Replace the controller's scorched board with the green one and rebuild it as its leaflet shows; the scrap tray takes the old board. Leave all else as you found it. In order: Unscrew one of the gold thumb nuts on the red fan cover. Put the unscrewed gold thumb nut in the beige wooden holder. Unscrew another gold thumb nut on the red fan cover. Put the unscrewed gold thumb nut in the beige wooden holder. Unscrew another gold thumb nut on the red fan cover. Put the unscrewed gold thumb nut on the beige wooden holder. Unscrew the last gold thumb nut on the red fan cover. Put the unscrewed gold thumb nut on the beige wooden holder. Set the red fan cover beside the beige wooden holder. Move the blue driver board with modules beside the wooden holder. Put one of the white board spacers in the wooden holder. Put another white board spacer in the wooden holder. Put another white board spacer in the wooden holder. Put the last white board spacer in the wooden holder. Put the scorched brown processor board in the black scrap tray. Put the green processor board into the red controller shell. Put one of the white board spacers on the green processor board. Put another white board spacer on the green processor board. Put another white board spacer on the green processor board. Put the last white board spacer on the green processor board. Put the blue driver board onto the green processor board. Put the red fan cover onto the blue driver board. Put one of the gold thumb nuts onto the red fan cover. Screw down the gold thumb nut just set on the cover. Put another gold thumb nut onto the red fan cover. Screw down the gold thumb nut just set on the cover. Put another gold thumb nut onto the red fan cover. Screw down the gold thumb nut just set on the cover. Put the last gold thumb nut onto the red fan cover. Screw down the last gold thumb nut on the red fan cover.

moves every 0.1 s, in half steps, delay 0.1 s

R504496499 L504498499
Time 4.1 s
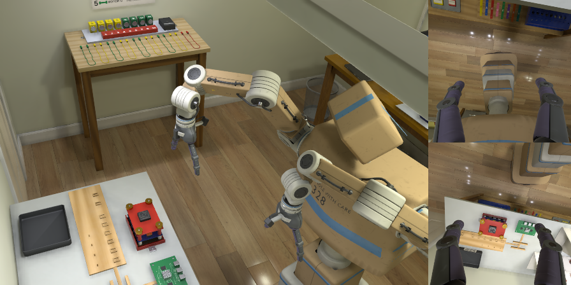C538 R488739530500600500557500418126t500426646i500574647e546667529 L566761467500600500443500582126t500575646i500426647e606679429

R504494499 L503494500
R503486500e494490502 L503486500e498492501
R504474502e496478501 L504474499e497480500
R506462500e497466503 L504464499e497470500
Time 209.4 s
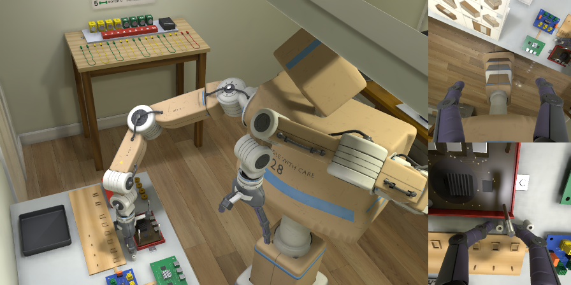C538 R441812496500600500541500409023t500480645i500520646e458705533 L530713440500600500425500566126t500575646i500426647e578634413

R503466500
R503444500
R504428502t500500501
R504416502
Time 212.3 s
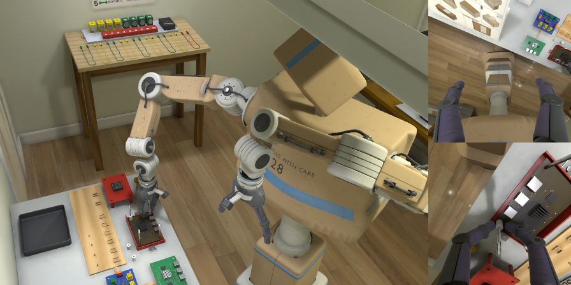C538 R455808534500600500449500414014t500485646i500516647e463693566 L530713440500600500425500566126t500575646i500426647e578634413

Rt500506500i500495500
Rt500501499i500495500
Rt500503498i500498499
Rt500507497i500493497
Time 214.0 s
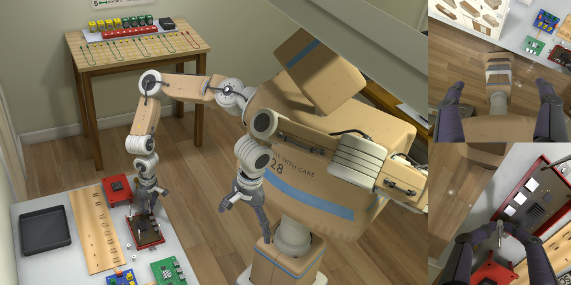C538 R455802534500600500449500414007t500489646i500512646e463689569 L530713440500600500425500566126t500575646i500426647e578634413

R502442499500500500500
R502440499
R502438499
R500444497500498500500
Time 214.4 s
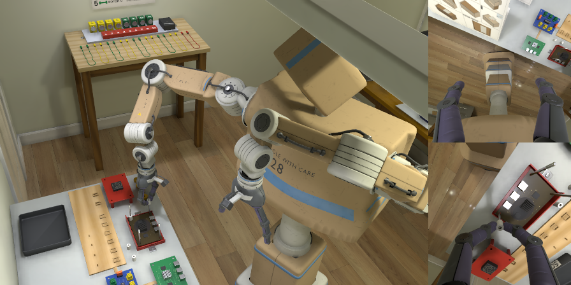C538 R455790534500600500449500414007t500489646i500512646e465683574 L530713440500600500425500566126t500575646i500426647e578634413

R494458487500486500500
R483474472502470499500
R466488452502446499500
R453494435500426500500e466522437
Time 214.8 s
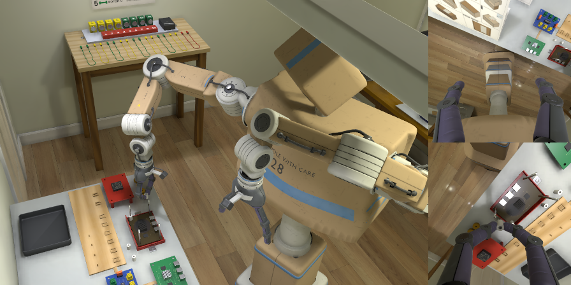C538 R452783529500600500464500407007t500489646i500512646e463684570 L531713440500600500425500566126t500575646i500426647e578634413

R448498423501416502500
R445498423501416502500
R459510438501430502500
R473526457498448501500
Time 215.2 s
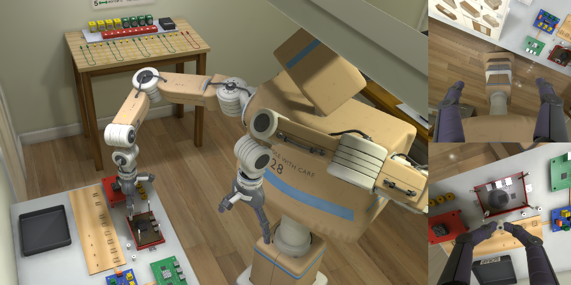C538 R439783513501600500524500403007t500489646i500512646e457689554 L530713440500600500425500566126t500575646i500426647e578634413

R486554478498472501500
R496576493
R503586500
R504584502500500503500
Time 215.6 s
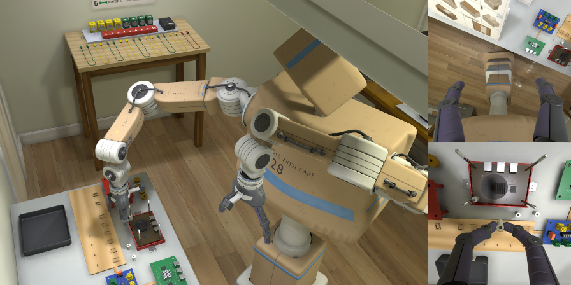C538 R436797508501600500541500409007t500489646i500512646e456697546 L530713440500600500425500566126t500575646i500426647e578634413

R504562502
R504540502
R504524502
R504516502
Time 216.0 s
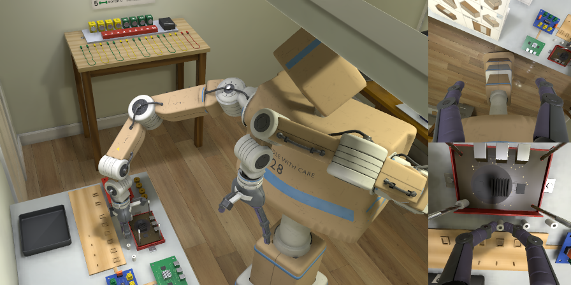C538 R436810508501600500541500409007t500489646i500512646e458703542 L530713440500600500425500566126t500575646i500426647e578634413

hold
hold
hold
Rt500506498i500492497
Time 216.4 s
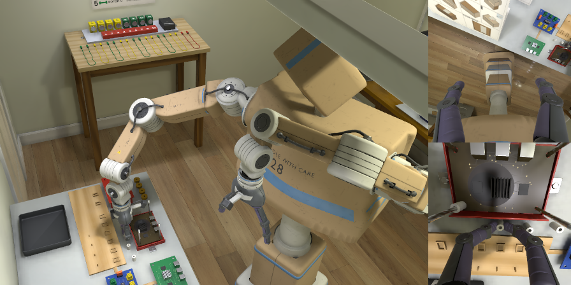C538 R436812508500600500541500409007t500489646i500512646e458704542 L530713440500600500425500566126t500575646i500426647e578634413

Rt500501500i500499500
Rt500498500i500502500
R503498500t500496500i500504500
Rt500491500i500507500
Rt500491500i500507500
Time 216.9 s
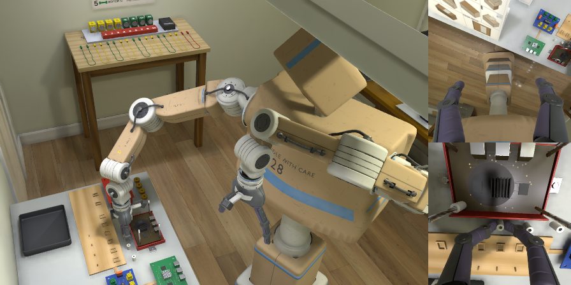C538 R436812508500600500541500409013t500486646i500516646e458704542 L530713440500600500425500566126t500575646i500426647e578634413

Rt500495499i500503500
hold
R503484500
R503464500e492476507
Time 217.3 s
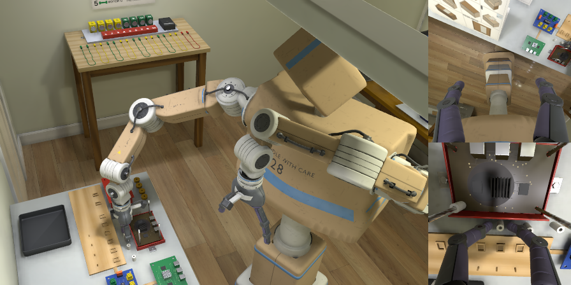C538 R436812508500600500541500409024t500479646i500520646e458703542 L530713440500600500425500566126t500575646i500426647e578634413

R503442500
R504424502
R504414502
R504410502
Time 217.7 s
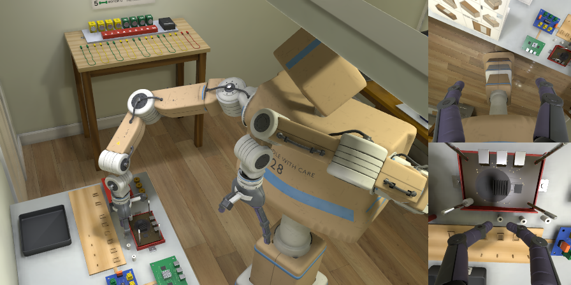C538 R436799508500600500541500409024t500479645i500520646e456694548 L530713440500600500425500566126t500575646i500426647e578634413

R505424514
R508450536
R510476557
R512488574
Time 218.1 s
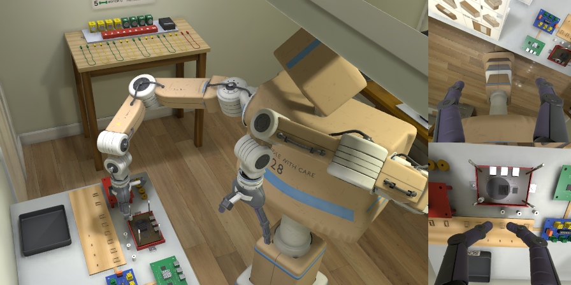C538 R437785514500600500541500409024t500479645i500520646e458688557 L530713440500600500425500566126t500575646i500426647e578634413

R513504569
R508522546
R506542522
R504566507
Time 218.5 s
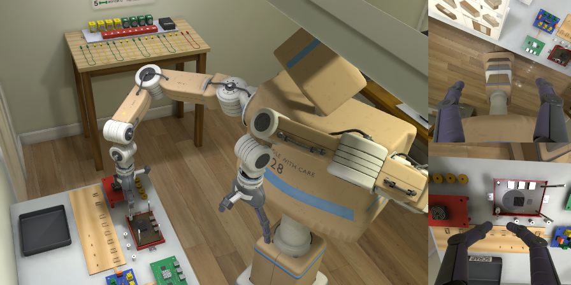C538 R438789526500600500541500409024t500479645i500520646e460688564 L531713440500600500425500566126t500575646i500426647e578634413

R503574500
R503564500
R504546502
R504532502
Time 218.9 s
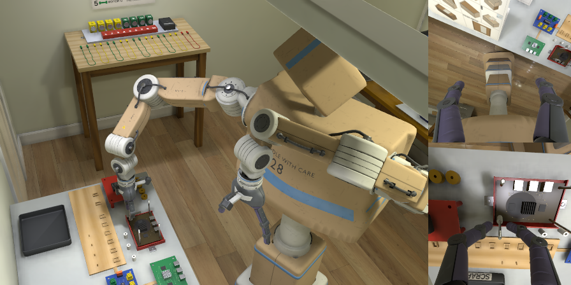C538 R439804526501600500541500409024t500479645i500520646e459695558 L530713440500600500425500566126t500575646i500426647e578634413

R503516500
R504504499
hold
R503496500
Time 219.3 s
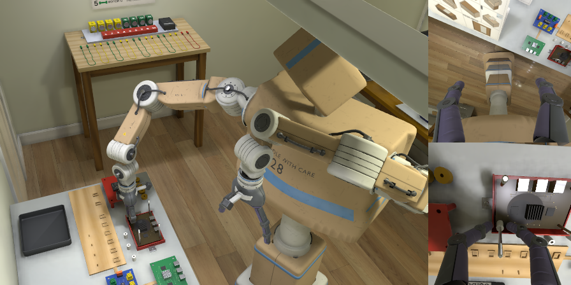C538 R439808526500600500541500409024t500479645i500520646e459697557 L530713440500600500425500566126t500575646i500426647e578634413

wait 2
Rt500504500i500496500
hold
Ri500496500
Rt500504500i500496500
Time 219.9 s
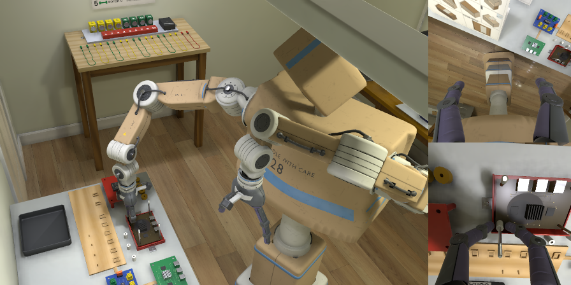C538 R439808526500600500541500409017t500483645i500516646e459697557 L530713440500600500425500566126t500575646i500426647e578634413

Ri500496500
Rt500503500i500496500
Rt500504500i500496500
Rt500501500i500498499
Rt500504498i500492496
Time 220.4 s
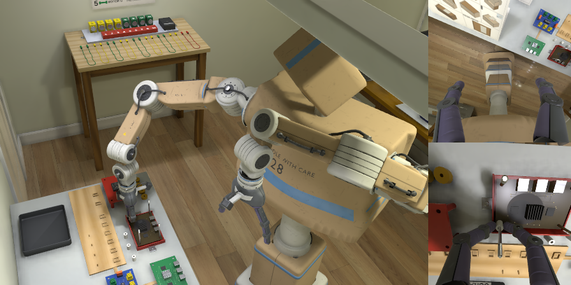C538 R439808526500600500541500409010t500486646i500513647e459697557 L530713440500600500425500566126t500575646i500426647e578634413

Rt500508497i500486494
R503494500t500510496i500485494
R503478500
R503460500
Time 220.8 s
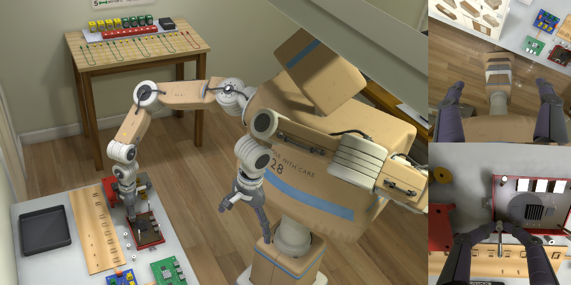C538 R439807526500600500541500409008t500487645i500512646e459696558 L530713440500600500425500566126t500575646i500426647e578634413

R503448500i500485494
R503442500
R503440500
R503440500
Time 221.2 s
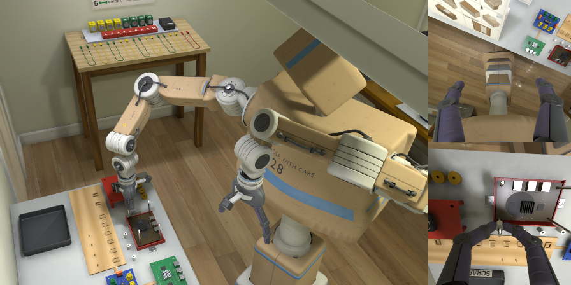C538 R439796526500600500541500409008t500487645i500512646e460690563 L530713440500600500425500566126t500575646i500426647e578634413

R503442500
R500444497
R488460489
R476480479
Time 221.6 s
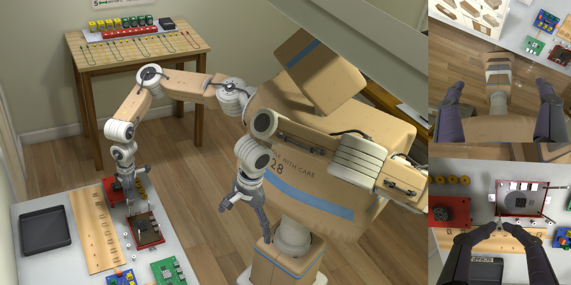C538 R438784526500600500541500409008t500487645i500512646e461686565 L530713440500600500425500566126t500575646i500426647e578634413

R469502474t500508497i500488495e481508458
R469522474t500505498i500493497
R480550483t500504498i500494498
R496574495t500505498i500492497
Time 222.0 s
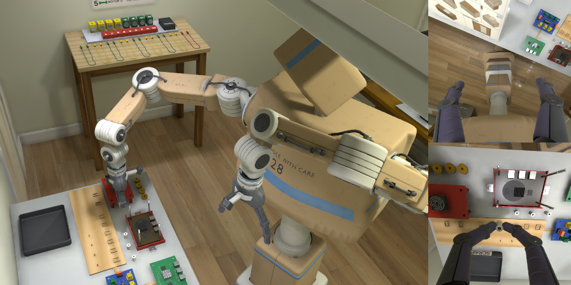C538 R431787520501600500541500409008t500487646i500512646e457689557 L530713440500600500425500566126t500575646i500426647e578634413

R503588500t500507497i500490496
R504586502t500508497i500488495
R504566502t500509496i500487494
R504542502t500510496i500485494
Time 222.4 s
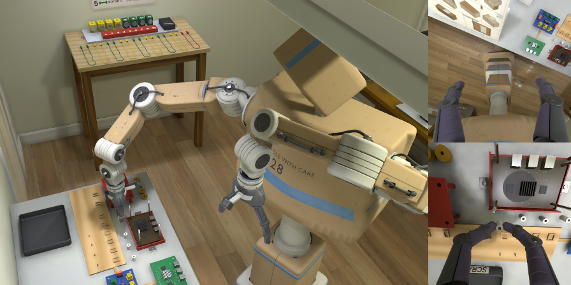C538 R431806520501600500541500409008t500487645i500512646e458699549 L530713440500600500425500566126t500575646i500426647e578634413

R506524500
R506516500t500508497i500488495
R504506502t500504498i500493497
R503500500t500503499i500495498
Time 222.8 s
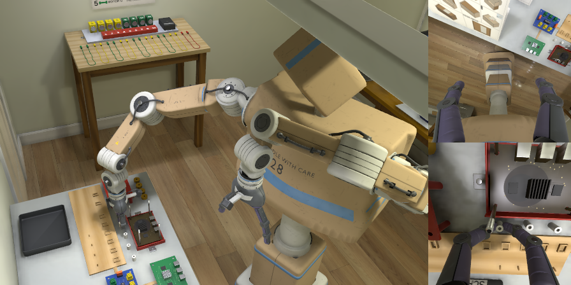C538 R431812520500600500541500409008t500487645i500512646e458702547 L530713440500600500425500566126t500575646i500426647e578634413

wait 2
Rt500503499i500496499
Rt500501500i500499500
Rt500499500i500501500
Rt500497500i500503500
Rt500495500i500505500
Rt500490500i500511500
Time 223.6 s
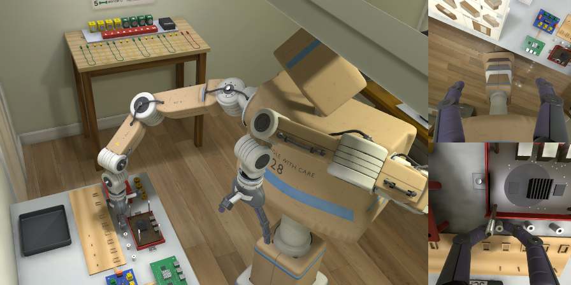C538 R431812520500600500541500409013t500484646i500514646e458702547 L530713440500600500425500566126t500575646i500426647e578634413

Rt500492500i500509500
hold
hold
hold
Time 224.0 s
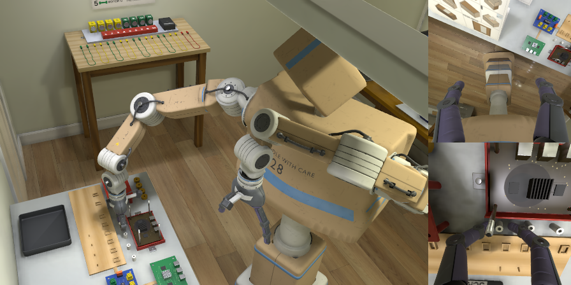C538 R431812520500600500541500409030t500476646i500523646e458702547 L530713440500600500425500566126t500575646i500426647e578634413

R503492500
R503476500
R503456500
R504438502
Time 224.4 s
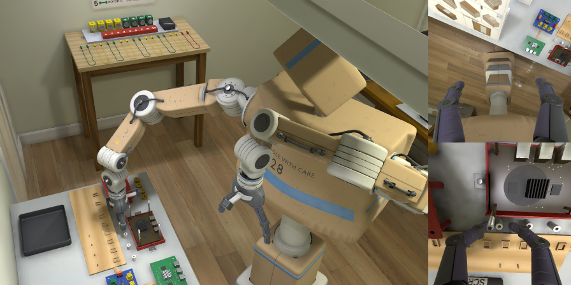C538 R430807520500600500541500409031t500476646i500524646e458699550 L530713440500600500425500566126t500575646i500426647e578634413

R504426502
R504416499
R507414499
R520430498
